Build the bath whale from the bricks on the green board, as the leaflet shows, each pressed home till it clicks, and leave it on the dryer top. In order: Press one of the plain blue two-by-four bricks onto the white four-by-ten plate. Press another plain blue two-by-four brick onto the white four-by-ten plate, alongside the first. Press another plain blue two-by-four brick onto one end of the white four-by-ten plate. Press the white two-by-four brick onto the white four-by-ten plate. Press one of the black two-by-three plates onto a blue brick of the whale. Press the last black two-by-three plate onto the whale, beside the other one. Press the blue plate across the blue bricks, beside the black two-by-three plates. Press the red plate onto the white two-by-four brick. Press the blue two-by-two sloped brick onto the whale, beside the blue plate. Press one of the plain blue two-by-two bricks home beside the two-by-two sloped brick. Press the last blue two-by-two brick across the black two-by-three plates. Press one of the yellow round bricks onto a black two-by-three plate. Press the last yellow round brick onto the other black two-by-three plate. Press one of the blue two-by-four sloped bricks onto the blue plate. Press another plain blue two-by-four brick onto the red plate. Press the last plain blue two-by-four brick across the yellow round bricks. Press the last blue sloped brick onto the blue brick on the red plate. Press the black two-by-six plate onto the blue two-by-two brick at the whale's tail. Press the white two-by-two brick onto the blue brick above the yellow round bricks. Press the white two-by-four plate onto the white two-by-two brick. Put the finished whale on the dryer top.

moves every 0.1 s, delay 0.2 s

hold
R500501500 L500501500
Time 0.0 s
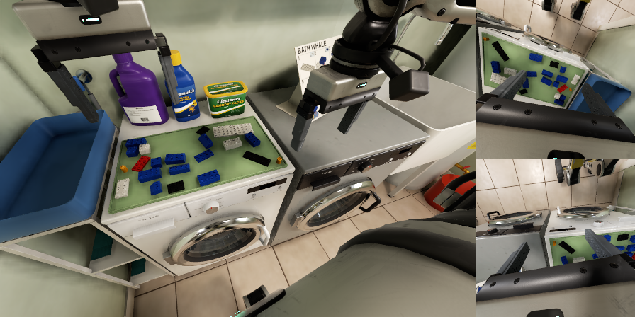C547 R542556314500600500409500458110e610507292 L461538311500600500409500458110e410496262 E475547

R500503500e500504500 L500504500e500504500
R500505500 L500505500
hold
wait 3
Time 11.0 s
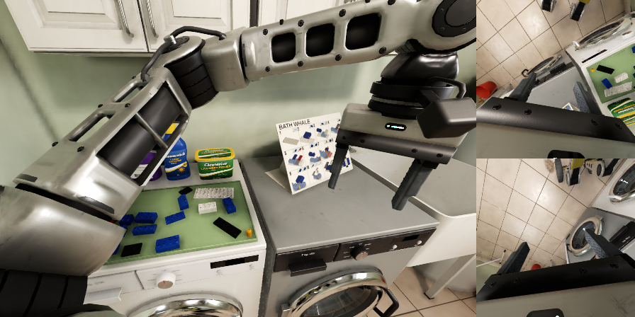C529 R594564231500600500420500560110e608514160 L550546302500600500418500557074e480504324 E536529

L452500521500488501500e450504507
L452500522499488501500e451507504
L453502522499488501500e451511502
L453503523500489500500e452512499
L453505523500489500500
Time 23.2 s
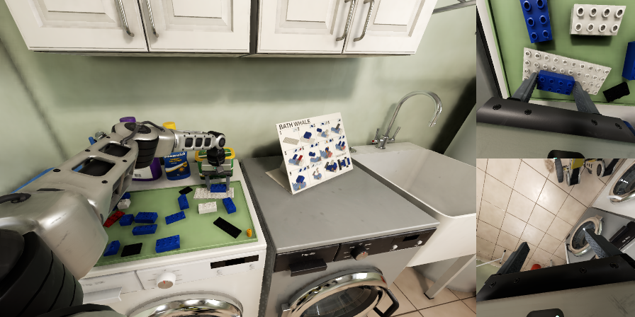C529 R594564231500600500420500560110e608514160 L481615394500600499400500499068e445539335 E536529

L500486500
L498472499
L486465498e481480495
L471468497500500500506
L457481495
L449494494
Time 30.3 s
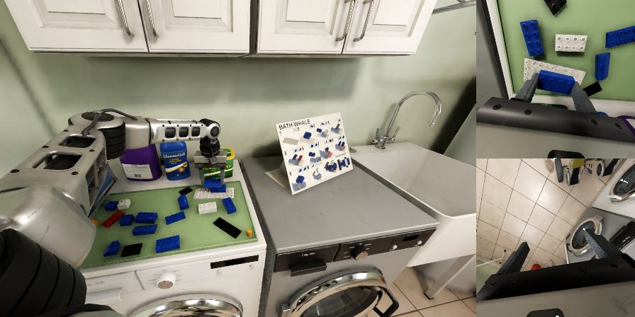C529 R594564231500600500420500560110e608514160 L477602385499600500400499498062e433532332 E536529

hold
L499501500
hold
hold
hold
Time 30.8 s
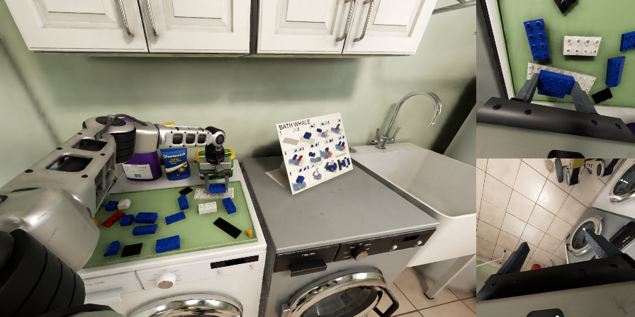C529 R594564231500600500420500560110e608514160 L481609385500600500400500498062e436535333 E536529

L500503500
L500506500
L501509500
L501509500
L500508501
L500505502
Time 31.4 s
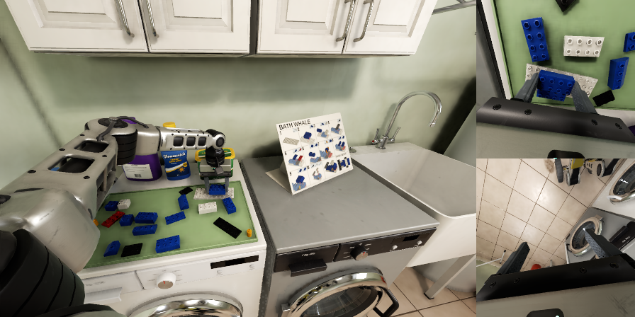C529 R594564231500600500420500560110e608514160 L482611385500600500400500498062e436536333 E536529

L500503501
hold
L500501500
L500501500
hold
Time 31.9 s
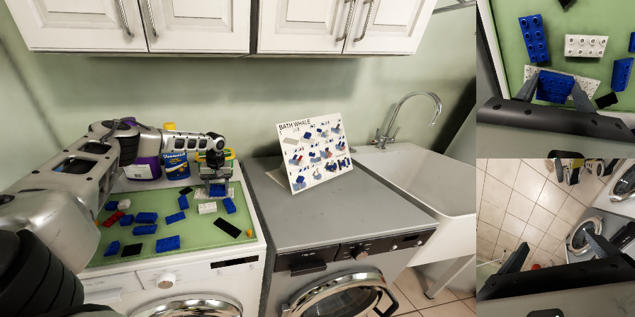C529 R594564231500600500420500560110e608514160 L481614386500600500400500498062e437537333 E536529

hold
L500502500
L500505500
L500508500
L500511500
L500516500
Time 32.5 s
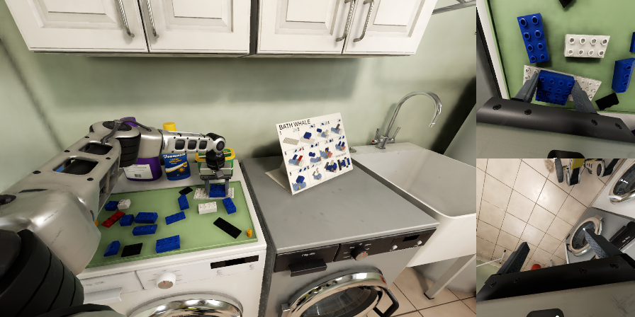C529 R594564231500600500420500560110e608514160 L481614386500600500400500498062e437537333 E536529

L500520500
L500518500
L500517500
L500510500
L500503500
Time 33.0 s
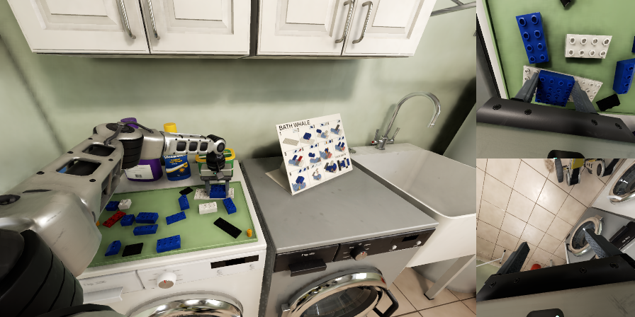C529 R594565231500600501420500560110e608514161 L482616387500600500400500498062e438538335 E536529

L500501500
hold
hold
hold
L500501499499501500510
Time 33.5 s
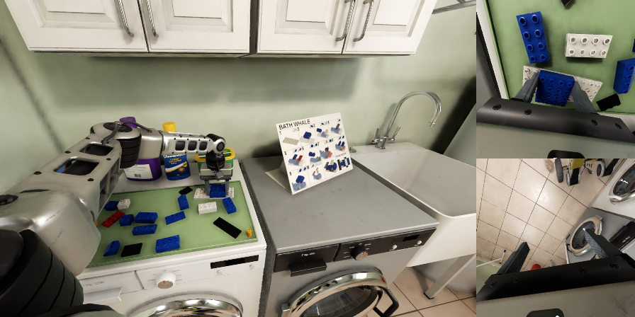C529 R594564231500600500420500560110e608514160 L482615386500600500400500498062e437538333 E536529

L500501499499501500506e501496501
L500501500500500500500
hold
hold
hold
L500487500
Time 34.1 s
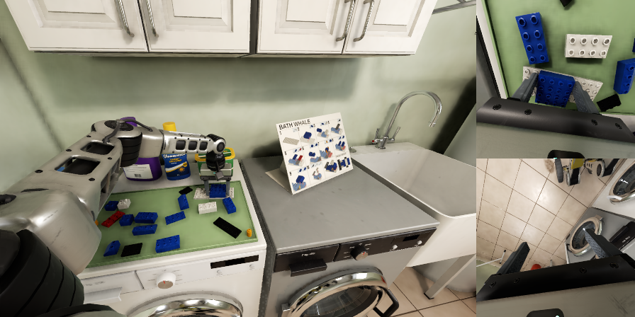C529 R594564231500600500420500560110e608514160 L482615386500600500400500499068e438537334 E536529

L501475498500499500500
L507470491500494500500
L513475483500488500475
L517485478500484500500
L519495476499483500500
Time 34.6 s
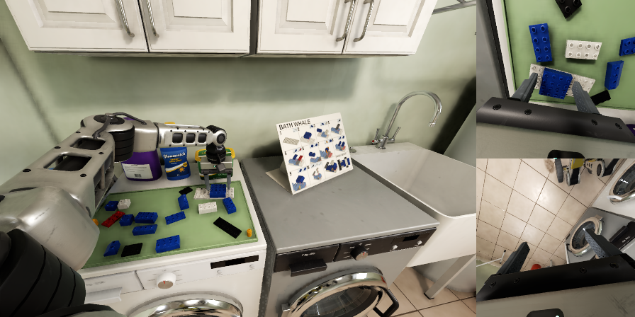C529 R594564231500600500420500560110e608514160 L483607384500600500400500495068e435534333 E536529

L519502477499483500500
L517507480500485500500e504497501
L511513486500490500500
L506516493500495500500
L502513497
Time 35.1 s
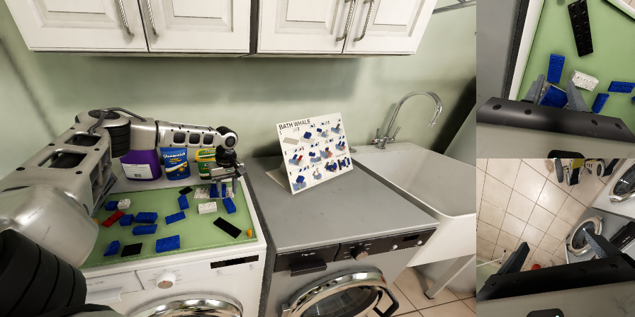C529 R594564231500600500420500560110e608514160 L493605372500600500406500465043e435531332 E536529

L500506499
hold
hold
hold
L500506501
L500511501
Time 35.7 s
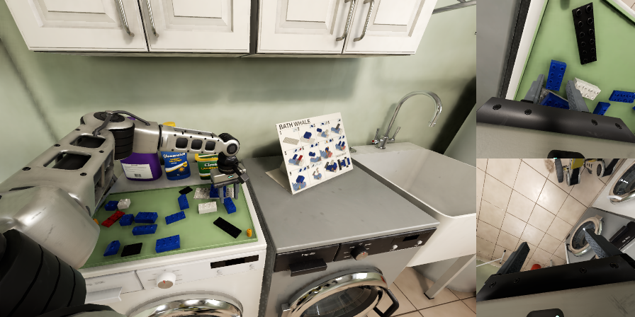C529 R594564231500600500420500560110e608514160 L493609370500600500407500462043e436532333 E536529

L500514500
L500513500
L500513500
L500513500
L500511500
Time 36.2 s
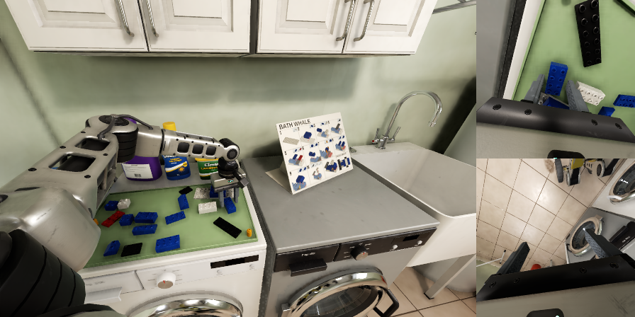C529 R594564231500600500420500560110e608514160 L493614371500600500407500462043e437534333 E536529

L500507500
hold
L500503500
hold
hold
L500498500
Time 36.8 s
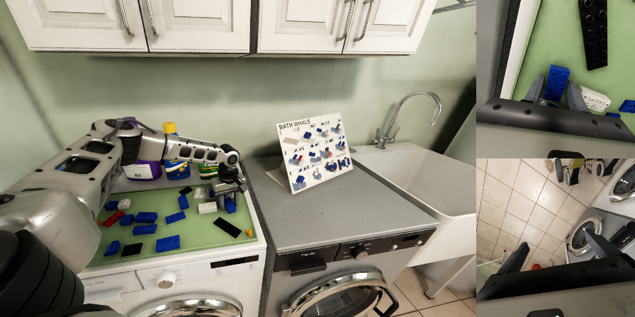C529 R594564231500600500420500560110e608514160 L493618371500600500407500463043e438536334 E536529

L500494500
L500494500
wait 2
L500500500
L500499500500500500460
L500499500500500500460
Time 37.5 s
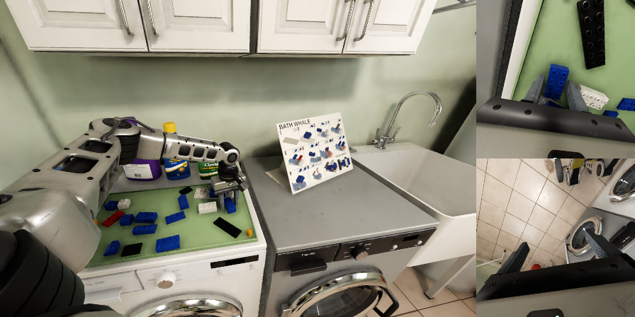C529 R594564231500600500420500560110e608514160 L493617370500600500407500462043e437536333 E536529

L500500500500500500469
hold
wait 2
L500487500
L499473501500499500500e495488498
L495464503500494500500e492486497
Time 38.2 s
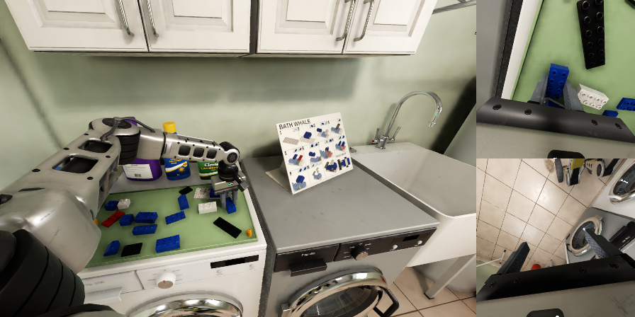C529 R594564231500600500420500560110e608514160 L493616370500600500407500462030e437536333 E536529

L490465506499489500500e491486496
L487475508499485500500
L486487510500483500500
L485495510500482500500
L485498510500481500500
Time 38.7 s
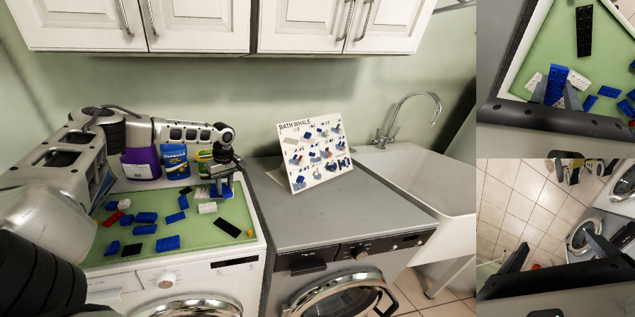C529 R594564231500600500420500560110e608514160 L489601373500600500415500447030e433530332 E536529

L485500510500481500500
L485500510500482500500
L485500510500482500500
L485500510500482501500
L484500510500482501500
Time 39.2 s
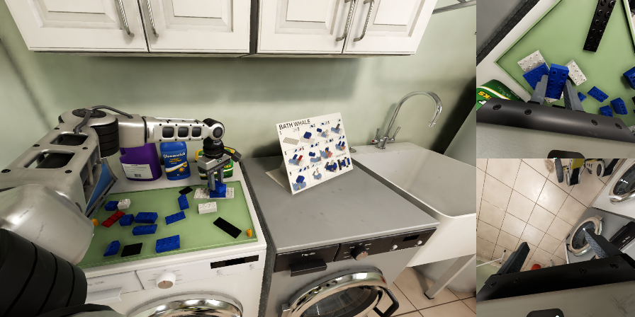C529 R594564231500600500420500560110e608514160 L481600379501600499438500422030e430530331 E536529

L484500510500482500500
L485500510501482500500
L485500510501482500500
L485501510500482500500e500497500
L485503510500482500500e500499500
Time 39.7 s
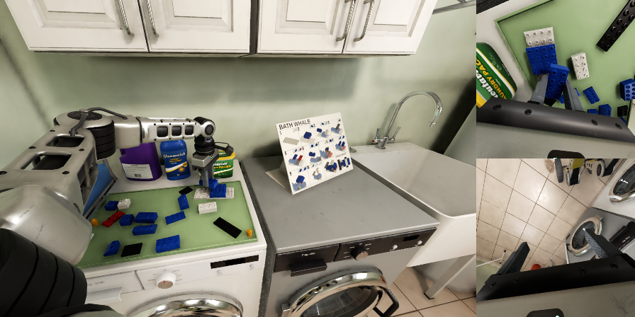C529 R594564231500600500420500560110e608514160 L473600384500600500468500405030e428531330 E536529

L486507510500483500500e501503501
L487513508500484500500e502505502
L492517506500489500500
L496519503500495501500
L499513501
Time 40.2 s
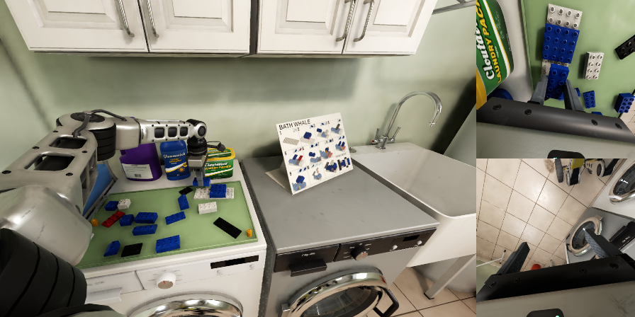C529 R594564231500600500420500560110e608514160 L466604389500600500499500400030e428532330 E536529

hold
L500501500
hold
L500500500
hold
L500500500
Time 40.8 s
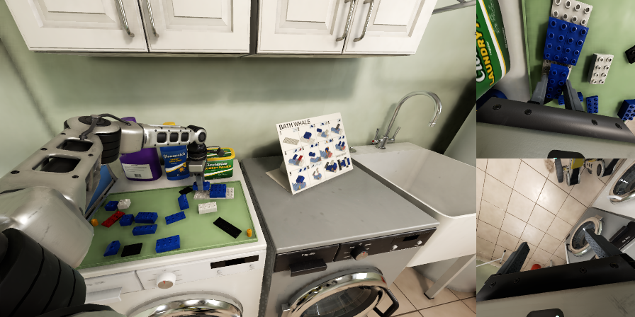C529 R594564231500600500420500560110e608514160 L465609390500600500501500400030e429534331 E536529

L500503500500499499500
L501506500
L501509500
L501510500
L501508500
L501505500
hold
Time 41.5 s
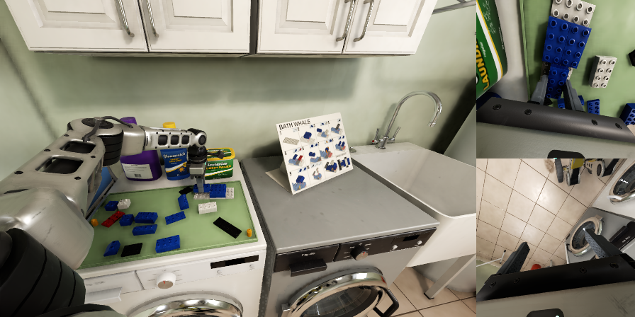C529 R594564231500600500420500560110e608514160 L465611390500600499502499400030e430535331 E536529

L500502501
hold
L500501500
hold
hold
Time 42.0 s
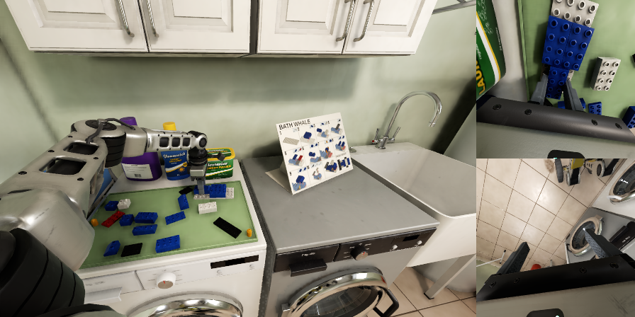C529 R594564231500600500420500560110e608514160 L466614390500600499502499400030e430536331 E536529

hold
L500502500
L500504500
L500508500
L500511500
L500516500
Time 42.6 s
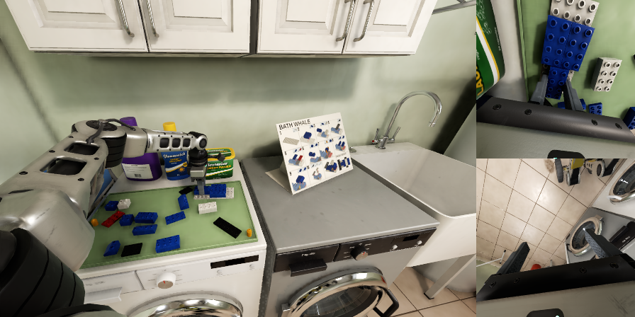C529 R594564231500600500420500560110e608514160 L466614390500600500502500400030e430536331 E536529

L500520500
L500518500
L499517500
L499510500
L500503500
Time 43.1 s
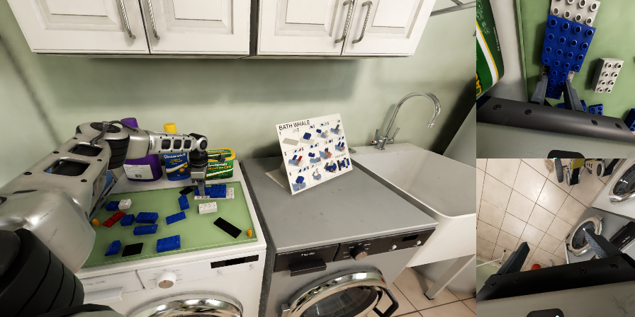C528 R594564231500600501420500560110e608514161 L466616391500600500502500400030e431537333 E536529

L500501500
hold
hold
L500501499500500500510
L500501499500500500506
hold
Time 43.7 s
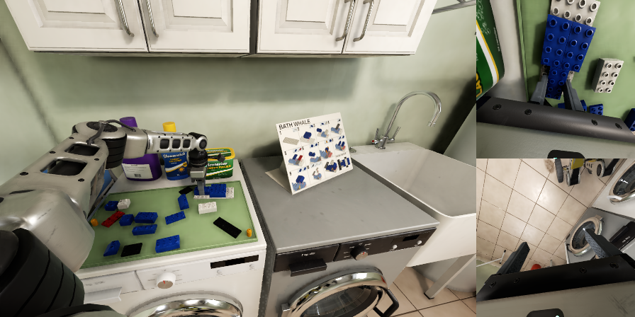C529 R594564231500600500420500560110e608514160 L466615390500600500502500400030e430537331 E536529

hold
hold
hold
hold
hold
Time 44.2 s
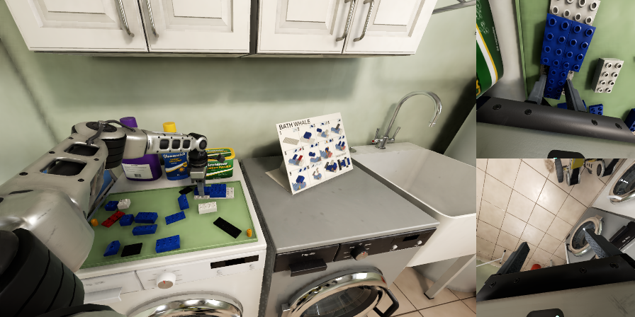C529 R594564231500600500420500560110e608514160 L466615390500600500502500400036e430537331 E536529

hold
L500487501
L500474500500501500500
L501469496500507500500e493486497
L502474492500514501500
L504482491500517500500
L504490490500518500539
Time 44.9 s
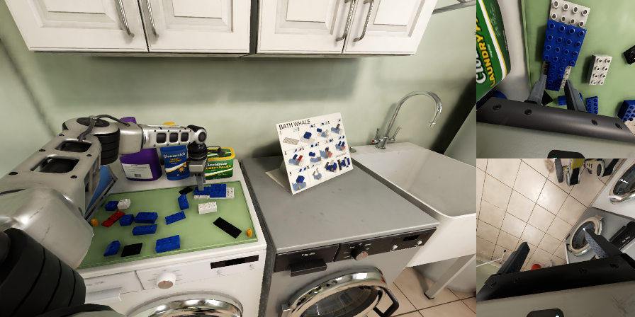C529 R594564231500600500420500560110e608514160 L466607389500600500497500400036e428533330 E536529

L504495489499518500500
L504497489499519500500
L504499490500518500500
L504500490500518500500
L504500490500518500500
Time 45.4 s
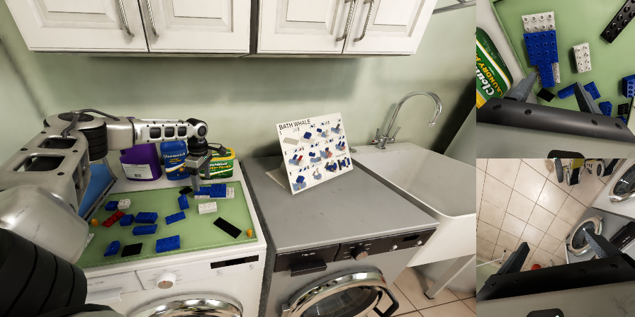C529 R594564231500600500420500560110e608514160 L468601384500600500468500405075e424531328 E536529

L504500490500518500500
L504500490500518500500
L504500490500518500500
L503501490500518500500e497497498
L503501489500518500500
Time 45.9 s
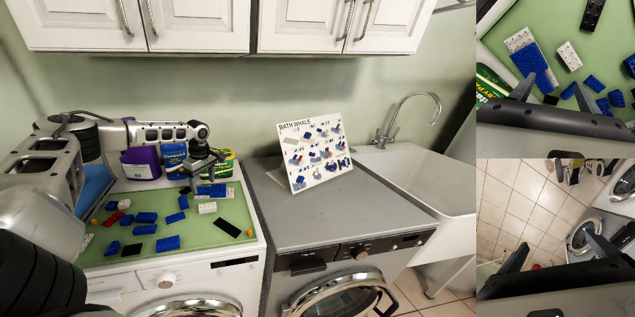C529 R594564231500600500420500560110e608514160 L470601378500600500436500423075e421532327 E536529

L504500489500518500500
L504500490499518500500
L504502490499518500500
L504504490500518500500
L504508490500518500500
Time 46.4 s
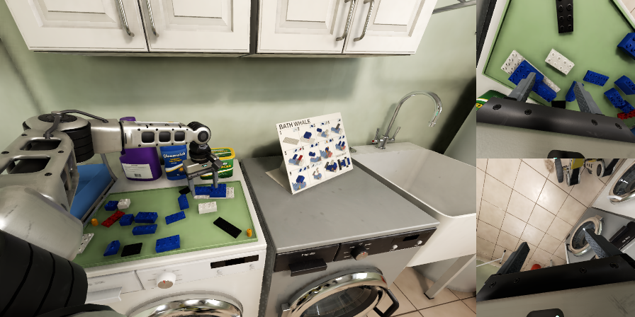C529 R594564231500600500420500560110e608514160 L472601373500600500414500449075e419531326 E536529

L504511491500517500500
L503516493500512500500
L501518496500506500500
L500513498
L500506500
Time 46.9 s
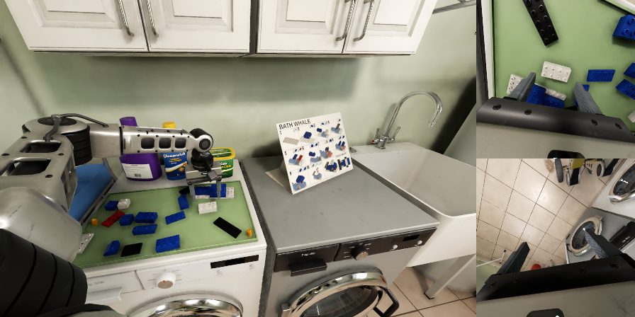C529 R594564231500600500420500560110e608514160 L474605368500600500403500476075e418533325 E536529

hold
hold
hold
L500506500
L500513500
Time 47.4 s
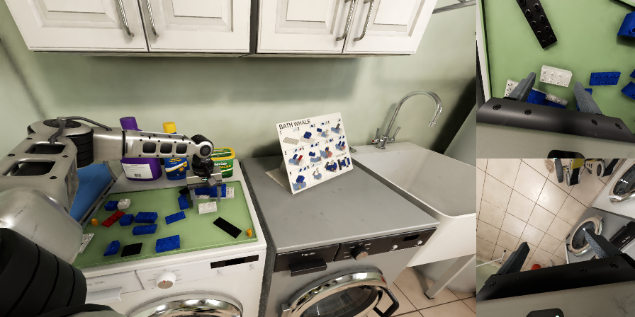C529 R594564231500600500420500560110e608514160 L474609367500600500402500479075e419534326 E536529

L500516500
L500515500
L500510500
L500505500
hold
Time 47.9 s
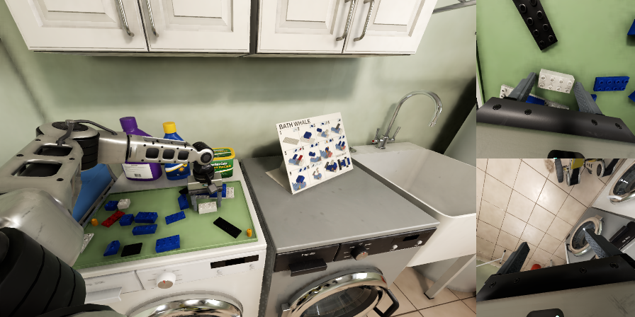C529 R594564231500600500420500560110e608514160 L474616367500600500402500479075e420535326 E536529

hold
hold
L500500500500501500460
L500500500500501500460
L500500500500500500460
L500500500500500500490
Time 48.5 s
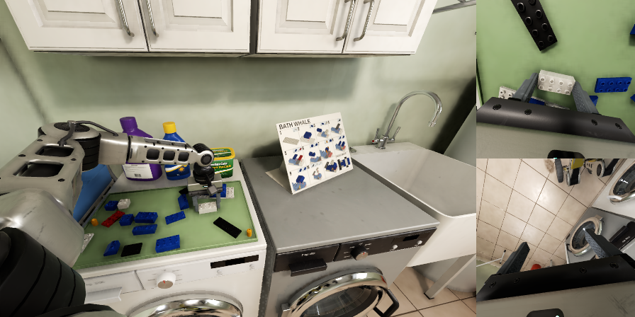C529 R594564231500600500420500560110e608514160 L474617367500600500402500479063e421536327 E536529

L500500500500500500490
L500500500500500500490
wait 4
L500487501500498500500e499494499
L502474503500496500500e499490499
L505469506500490500500
L507473508500485500500
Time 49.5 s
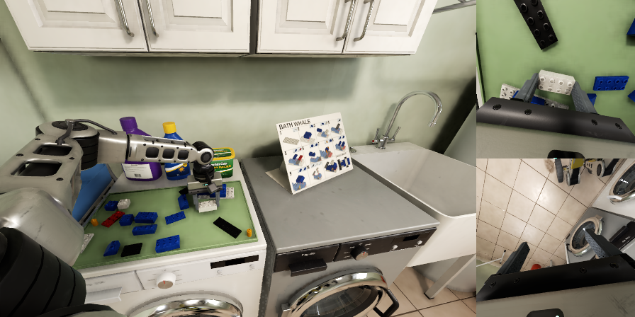C529 R594564231500600500420500560110e608514160 L474613368500600500403500478062e420535326 E536529

L509480510500483500500
L509486510500482500500
L510491510500482500500
L509493511500482500500
L509496511500482500500
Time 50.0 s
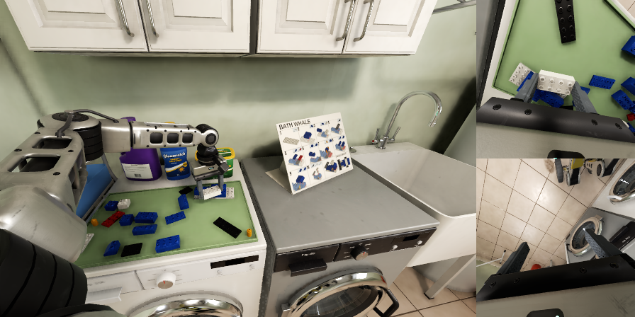C529 R594564231500600500420500560110e608514160 L478602372500600500413500451062e423531328 E536529

L509498510500482500500
L509499510500483500500
L509499510500483500500e514495505
L509499510500482500500e513496504
L510499511501482500500e514499505
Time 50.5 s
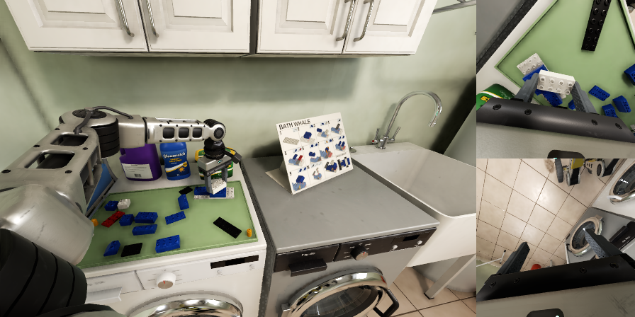C529 R594564231500600500420500560110e608514160 L483600377500600500431500428062e430530331 E536529

L509500510500482500500e514501505
L509500510500482500500e514500504
L509501510500483500500e515500504
L509500510501483500500
L509501510501482500500
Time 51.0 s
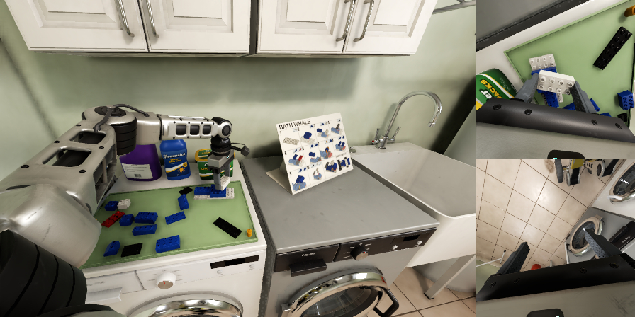C529 R594564231500600500420500560110e608514160 L488600383500600499462499408062e438530333 E536529

L509504510500482500500
L509508510500483500500
L508512509500485500500
L505516506500489500500
L503518503500494500500
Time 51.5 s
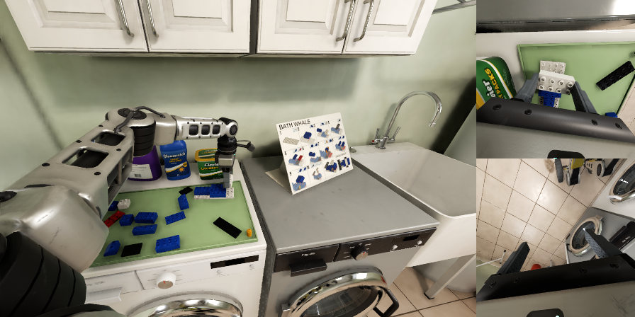C529 R594564231500600500420500560110e608514160 L493602389500600500493500400062e446531335 E536529

L501513502
L500506501
hold
hold
hold
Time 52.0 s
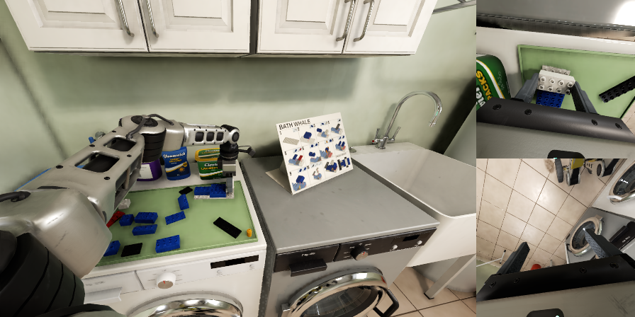C529 R594564231500600500420500560110e608514160 L494609390500600500501500400062e450535336 E536529

L500503501
L501506501
L501509500
L500509500
L499507500
L499505500
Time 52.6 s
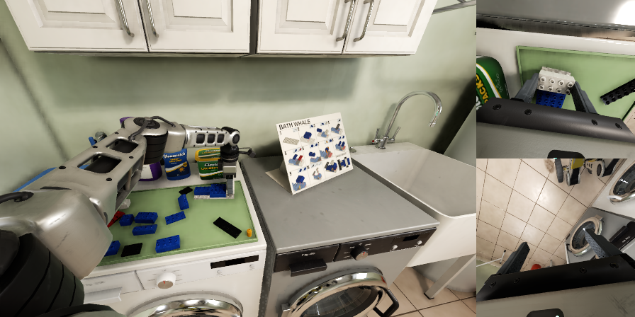C529 R594564231500600500420500560110e608514160 L494611390500600500501500400062e451536336 E536529

L499503500
L500502500
L500501500
L500501500
L500501500500499500500
